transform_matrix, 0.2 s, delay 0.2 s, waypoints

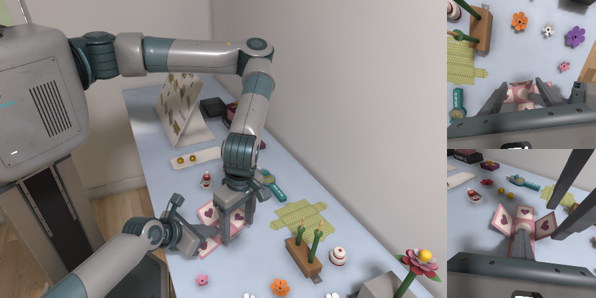R 474 201 18, 16 75 -64, 98 -21 0, 0. L 548 212 70, -1 0 -100, -21 -98 0, 78. Base. Camera 808 -216 688, -47 67 -58, 82 57 -1
right matrix: 0.135 0.978 0.157 0.474 0.625 -0.207 0.753 0.201 0.769 -0.003 -0.639 0.018; gripper: 0.000
left matrix: 0.978 -0.206 -0.009 0.548 -0.206 -0.978 0.001 0.212 -0.009 0.001 -1.000 0.070; gripper: 0.078
base: 0.000 0.000 0.000

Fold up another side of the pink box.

right matrix: 0.133 0.978 0.161 0.475 0.632 -0.208 0.746 0.200 0.763 0.002 -0.646 0.014
left matrix: 0.992 -0.128 0.000 0.545 -0.128 -0.992 0.004 0.216 -0.001 -0.004 -1.000 0.080
